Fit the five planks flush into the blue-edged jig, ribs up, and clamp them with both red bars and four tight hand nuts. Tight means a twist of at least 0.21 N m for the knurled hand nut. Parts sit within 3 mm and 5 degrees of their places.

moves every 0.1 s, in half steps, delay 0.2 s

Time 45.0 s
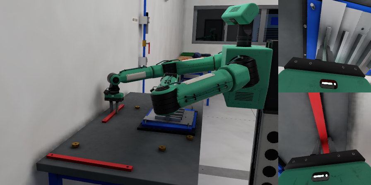C513 R457622642500600500403500525024e546554670 L535613583497600502526499597012e521560491

L509500496497500499500e498496501
L507498497e498496501
L504500498498500496500e499498503
L504502498497500495500
L502502499
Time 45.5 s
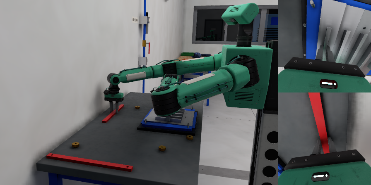C513 R457622642500600500403500525024e545554670 L536614583498600502526499597012e522560490

L502500499
L501498502
hold
hold
hold
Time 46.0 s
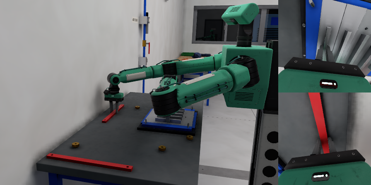C513 R457622642500600500403500525024e545554670 L536615583500600501526499597012e522561491

hold
R504494500
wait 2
R504478500 L503500501500500500518
R504458500 L503498501
R505432502 L503482501
R515414499e501460522 L501462497
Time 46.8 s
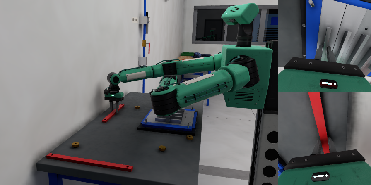C513 R457620642500600500403500525024e546554671 L535615583500600500526500597028e521561491

R544420495e509464553 L492446479
R574440492e524480579 L480440458500500500504
R593468491e531492585 L466458437
R600484488e534504577 L453482418
R604494486e534508568 L446496408
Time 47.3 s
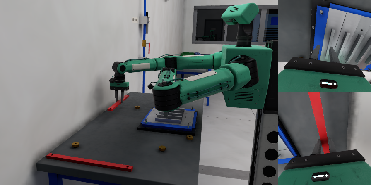C513 R468603640499600500403499526024e548546684 L531604577500600501526499597034e522554486

R603496485e532504558 L446498408498502501504
R604498486e531506552 L448500408
R605496488e531508547 L447500410500500500503
R605496488e529504542 L447500410500500500500
R602494487e526502536 L446500408
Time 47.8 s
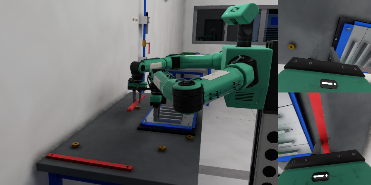C513 R496603636500600500403500526024e558547704 L516603551500600501526499596041e537549463

R601496485e527510534 L446500408
R603496485e525510530 L447498410498500501504
R604496486498500501500e524506528 L447500410
R605498488e520502524 L447500410499500503503
R602496487 L447498410
